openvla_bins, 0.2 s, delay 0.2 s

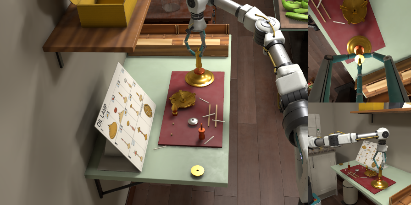R 219 -244 2011, 10 75 65, -41 -57 71, 26, tips 0 -19 198, 16 10 199, -16 10 199. Base. Camera 2134, -10 -75 -65

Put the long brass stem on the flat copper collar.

129 131 131 129 127 127 15 128 128 128 128 128 128 128 128 128 128 128 128
